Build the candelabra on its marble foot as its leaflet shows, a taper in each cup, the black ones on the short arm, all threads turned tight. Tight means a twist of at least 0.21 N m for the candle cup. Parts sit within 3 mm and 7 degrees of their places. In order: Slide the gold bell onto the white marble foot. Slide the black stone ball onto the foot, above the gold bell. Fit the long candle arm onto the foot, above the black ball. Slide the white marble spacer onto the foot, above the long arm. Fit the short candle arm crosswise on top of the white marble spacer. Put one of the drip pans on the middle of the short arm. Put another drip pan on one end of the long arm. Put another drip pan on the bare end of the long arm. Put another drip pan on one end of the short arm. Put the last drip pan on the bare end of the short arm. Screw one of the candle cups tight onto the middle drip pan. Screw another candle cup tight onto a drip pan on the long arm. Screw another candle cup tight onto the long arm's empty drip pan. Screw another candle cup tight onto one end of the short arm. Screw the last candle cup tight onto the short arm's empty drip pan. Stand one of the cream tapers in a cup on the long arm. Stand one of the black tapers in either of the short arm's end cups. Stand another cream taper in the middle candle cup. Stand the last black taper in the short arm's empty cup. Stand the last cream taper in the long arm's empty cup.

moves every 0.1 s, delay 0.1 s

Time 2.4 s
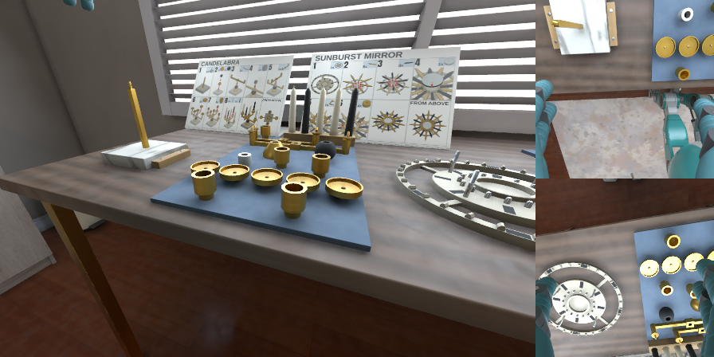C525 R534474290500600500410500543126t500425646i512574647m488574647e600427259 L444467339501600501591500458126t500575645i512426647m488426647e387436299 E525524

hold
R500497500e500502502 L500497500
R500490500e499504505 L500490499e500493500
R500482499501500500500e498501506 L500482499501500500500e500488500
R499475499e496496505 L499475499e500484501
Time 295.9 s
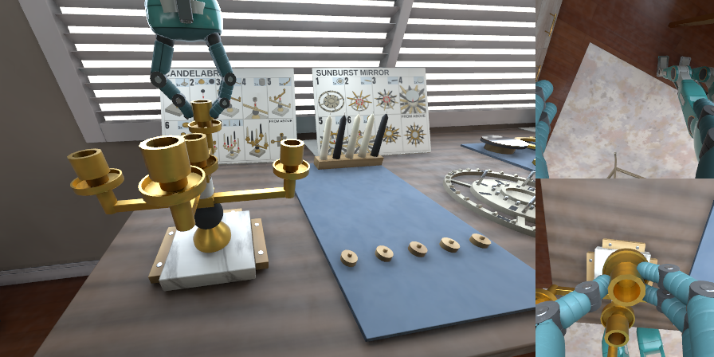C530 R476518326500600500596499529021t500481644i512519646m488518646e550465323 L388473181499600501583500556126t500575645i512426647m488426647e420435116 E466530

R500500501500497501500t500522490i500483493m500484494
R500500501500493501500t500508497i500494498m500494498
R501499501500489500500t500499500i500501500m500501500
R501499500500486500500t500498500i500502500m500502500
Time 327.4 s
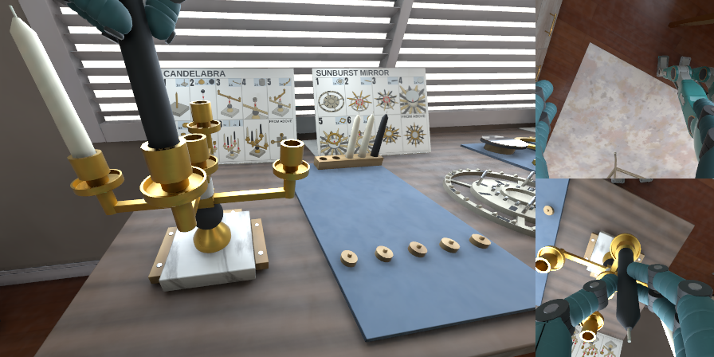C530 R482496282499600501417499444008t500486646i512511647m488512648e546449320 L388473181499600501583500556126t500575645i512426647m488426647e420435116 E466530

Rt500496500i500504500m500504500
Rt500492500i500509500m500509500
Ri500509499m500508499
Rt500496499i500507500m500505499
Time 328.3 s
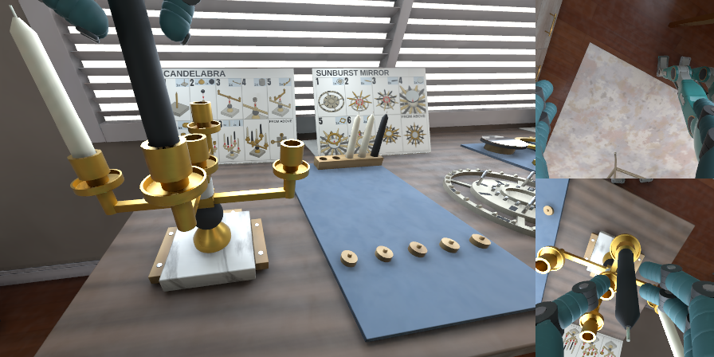C530 R482496282499600501417500444027t500478645i512522647m488521647e546449320 L388473181499600501583500556126t500575645i512426647m488426647e420435116 E466530

R500487500
R500480500
R500473500
R500469500
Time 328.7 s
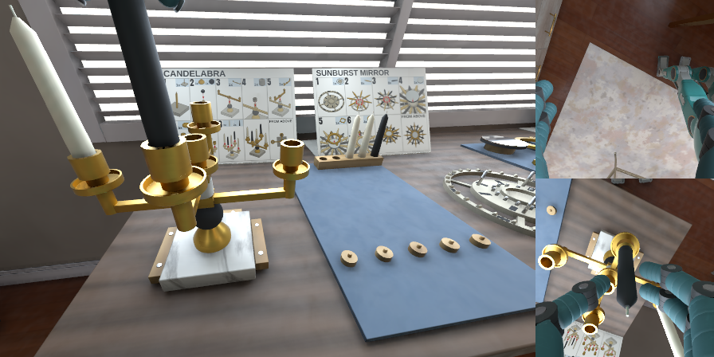C530 R482491282498600501417499444027t500478645i512522647m488521647e546446319 L388473181499600501583500556126t500575645i512426647m488426647e420435116 E466530

R500468500e501479493
R502469503500505500500e508472491
R506469508500511500500e513473491
R514482517500515500500e521487497
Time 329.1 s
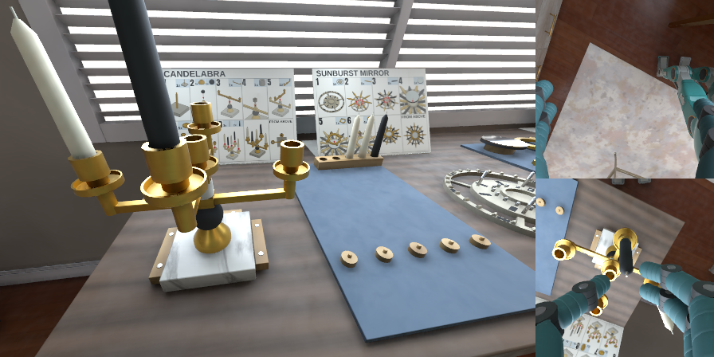C530 R483477283498600501416499446027t500478645i512522647m488521647e547437316 L388473181499600501583500556126t500575645i512426647m488426647e420435116 E466530

R524503530500517500500
R531519538500518500500
R533522540500518500500
R533522539500517500500
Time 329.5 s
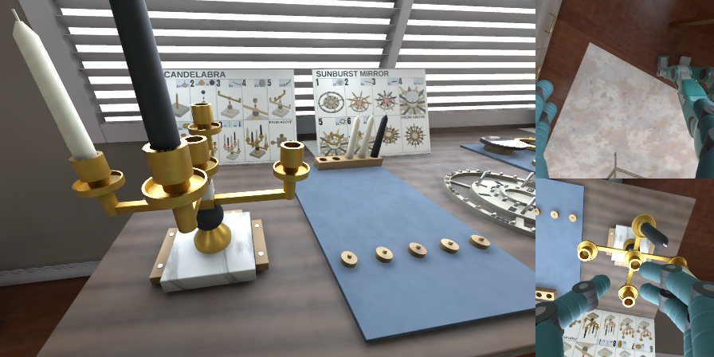C530 R492477294499600501405499468027t500478645i512522647m488522647e561437317 L388474181499600501583500556126t500575645i512426647m488426647e420435116 E466530

R532522539500517500500
R532522539500517499500
R532522540500517499500e537509493
R532522540500518500500e535508491
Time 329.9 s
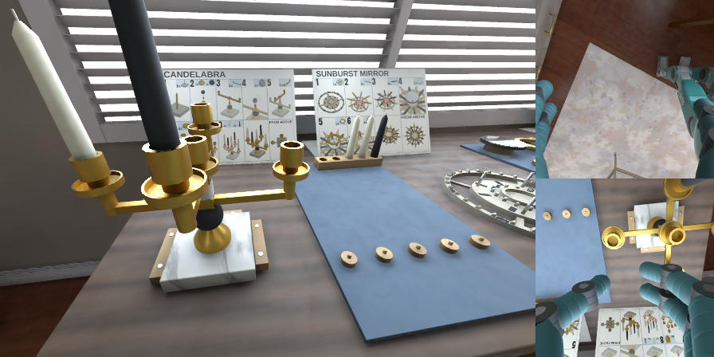C530 R506486311499600501400499494027t500478645i512522647m488522647e579444317 L388473181499600501583500556126t500575645i512426647m488426647e420435116 E466530

R532521539500518500500e531506490
R532521539500517500500
R532522540500517500500
R532523540500517500500
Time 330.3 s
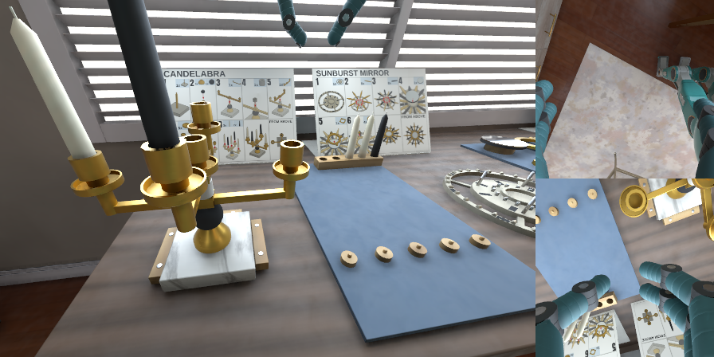C530 R521495328500600500402499520027t500478645i512522647m488522647e593446313 L388473181499600501583500556126t500575645i512426647m488426647e420435116 E466530

R532522540500517500500
R532522539500517500500
R532522539501517500500
R532522539501517500500
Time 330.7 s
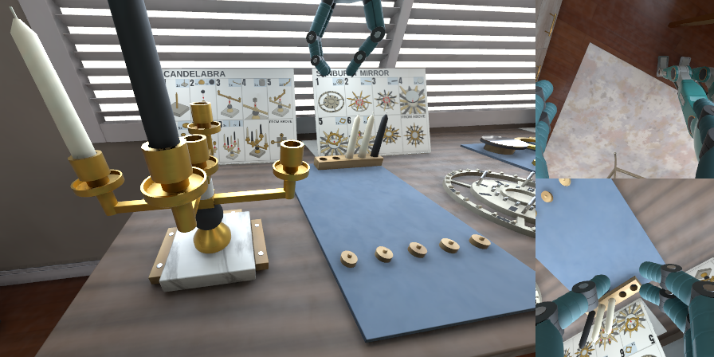C530 R535505346499600500411500545027t500478645i512522647m488522647e600450310 L388473181499600501583500556126t500575645i512426647m488426647e420435116 E466530

R532522540501518500500
R532522540500518500500
R532522539500517499500
R531522539500517499500
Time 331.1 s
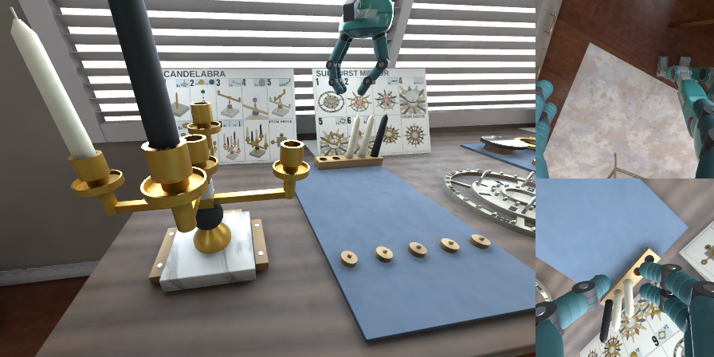C530 R549515363499600500426500567027t500478645i512522647m488522647e602454310 L388473181499600501583500556126t500575645i512426647m488426647e420435116 E466530

R530521537501516500500
R525517531501513500500
R517511522501509500500
R509506512501505500500
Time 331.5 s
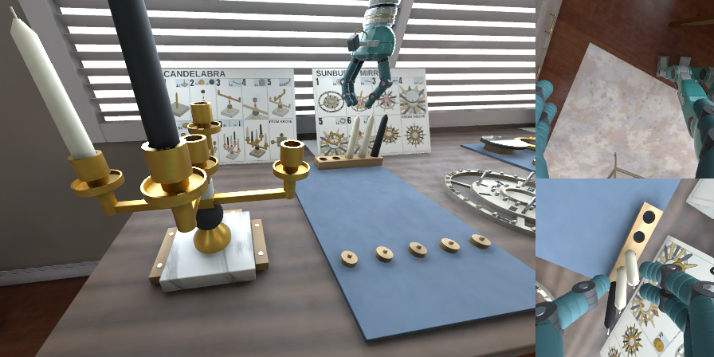C530 R563524378500600499443500582027t500478645i512522647m488522647e598459313 L388473181499600501583500556126t500575645i512426647m488426647e420435116 E466530

hold
hold
hold
R500506501
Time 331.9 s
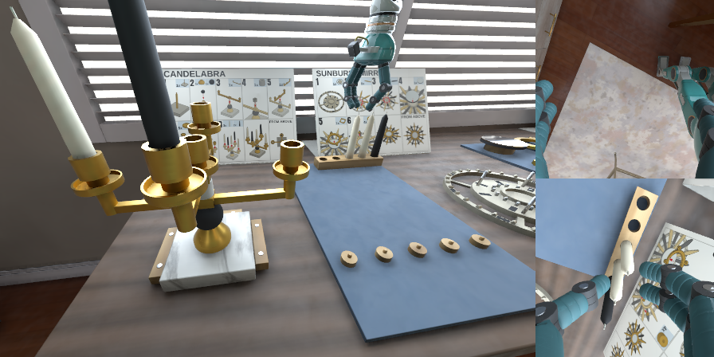C530 R565525382500600500447500585027t500478645i512522647m488522647e596460314 L388473181499600501583500556126t500575645i512426647m488426647e420435116 E466530

R500513501500501499500
R499523501
R499529501e496508503
R500531500
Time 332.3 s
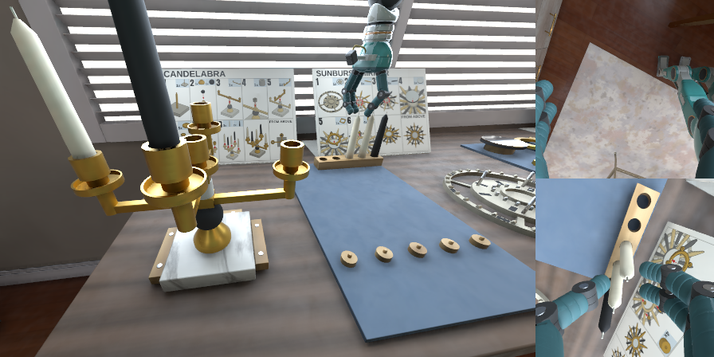C530 R565531382501600500448500585027t500478645i512522647m488522647e595463315 L388473181499600501583500556126t500575645i512426647m488426647e420435116 E466530

R500525500
R500521499
R500516499
R499508500
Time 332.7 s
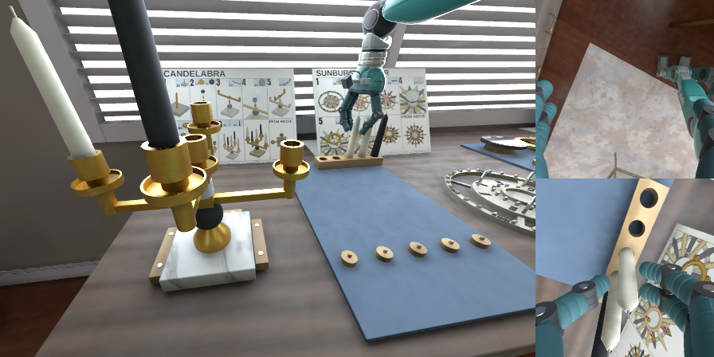C530 R565542382501600500448500585027t500478645i512522647m488521647e594467316 L388473181499600501583500556126t500575645i512426647m488426647e420435116 E466530

R500502500
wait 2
R500500500t500503500i500496500m500496500
Rt500504500i500495500m500495500
Ri500495500m500495500
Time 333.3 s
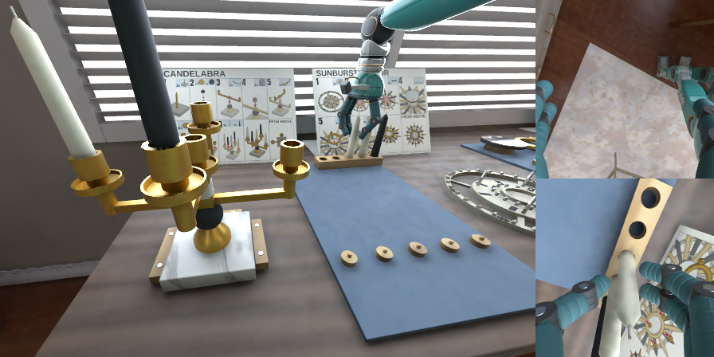C530 R565544382501600500448500585026t500478645i512521647m488521647e594467316 L388473181499600501583500556126t500575645i512426647m488426647e420435116 E466530

Rt500504500i500495500m500495500
Rt500504500i500495500m500495500
Rt500504500i500495500m500495500
Rt500504500i500495500m500495500
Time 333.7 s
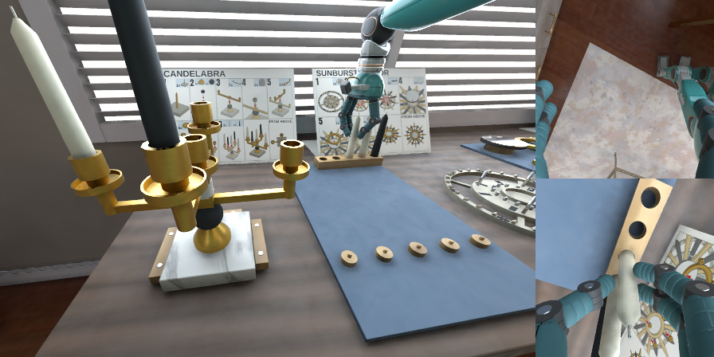C530 R565544382501600500448500585015t500483645i512515647m488515647e594467316 L388473181499600501583500556126t500575645i512426647m488426647e420435116 E466530

Rt500504501i500495500m500495500
Rt500501500i500499500m500499500
Rt500506498i500495498m500495498
Rt500512494i500491495m500491495
Rt500516492i500488494m500487494
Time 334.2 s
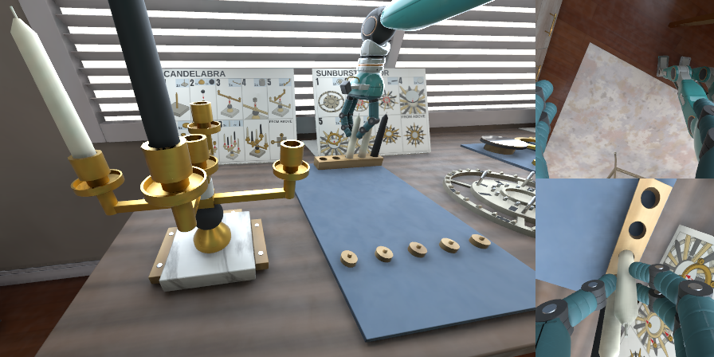C530 R565544382501600500448500585009t500485646i512512647m488512647e594467316 L388473181499600501583500556126t500575645i512426647m488426647e420435116 E466530

R500499500m500488495
R500493500i500488495m500488495
R500486500
R499479499499498500500
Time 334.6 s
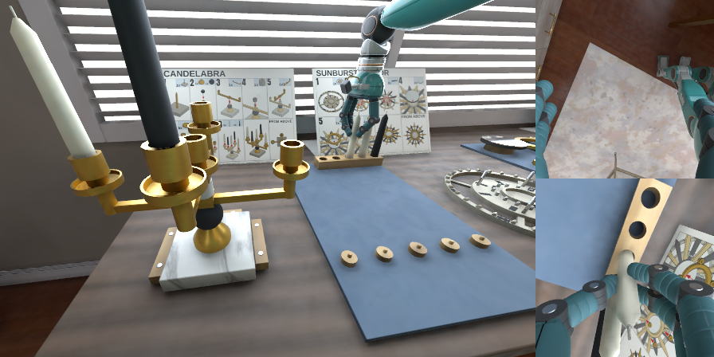C530 R565543382501600500448500585006t500487645i512510646m488511646e594467316 L388473181499600501583500556126t500575645i512426647m488426647e420435116 E466530

R496475497499495500500
R484476486500490500500
R471479474500486500500
R464480467500484500500
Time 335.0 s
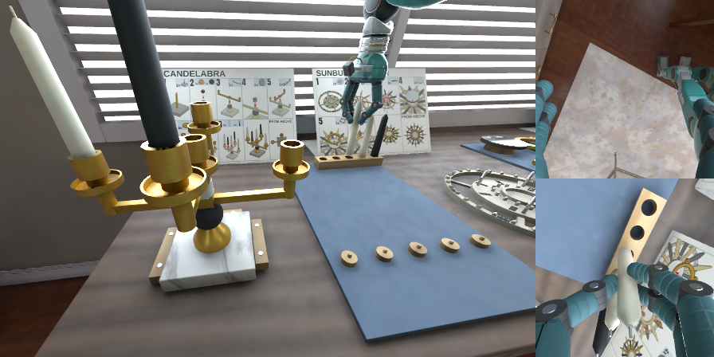C530 R562533379501600500441500581006t500487645i512510646m488511646e596463314 L388473181499600501583500556126t500575645i512426647m488426647e420435116 E466530

R463480465500484500500e504487496
R462481466499484500500e498488499
R462480466499483500500
R462481466499483500500
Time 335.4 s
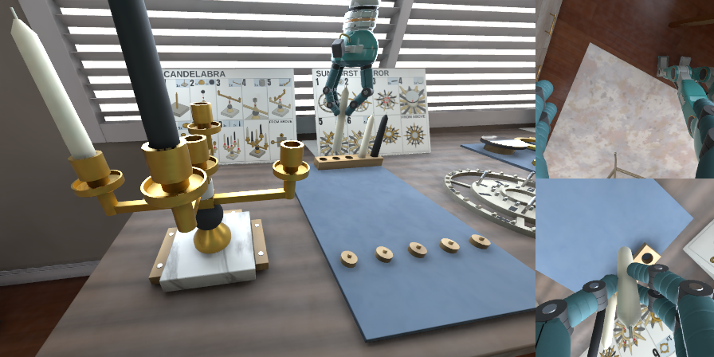C530 R546525365501600501423500564006t500487645i512510646m488511646e598457313 L388473181499600501583500556126t500575645i512426647m488426647e420435116 E466530

R462480466499484501500
R462480466499484501500
R462481466500483500500
R462481466500483500500e479494508
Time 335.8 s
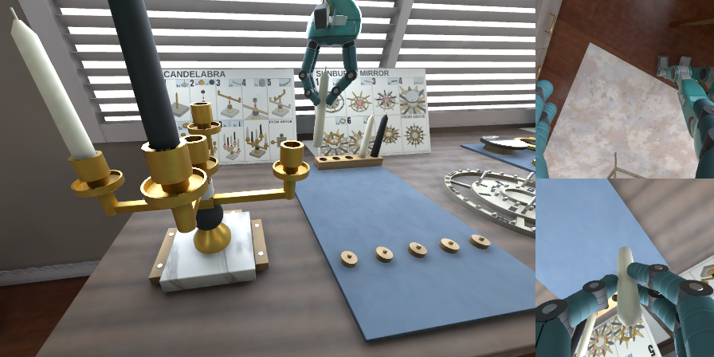C530 R529517350500600500410500543006t500487645i512510646m488511646e594455314 L388473181499600501583500556126t500575645i512426647m488426647e420435116 E466530

R462481466499483500500e477493508
R462480466499483500500
R462480465499483500500
R462480466500484500500
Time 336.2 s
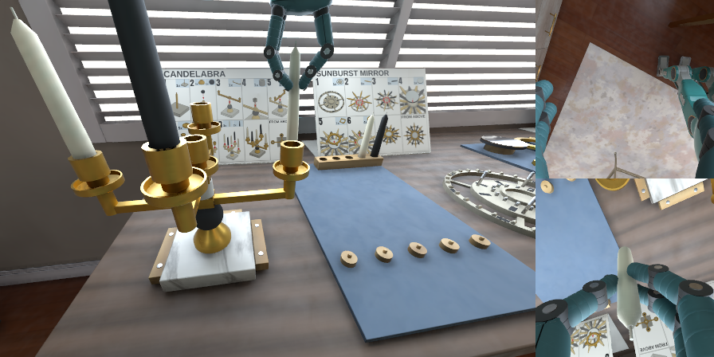C530 R512508335500600500402500518006t500487645i512510646m488511646e584453318 L388473181499600501583500556126t500575645i512426647m488426647e420435116 E466530

R462480466500484500500
R462481466499483500500e462491504
R462481466499483500500
R464481467500484500500
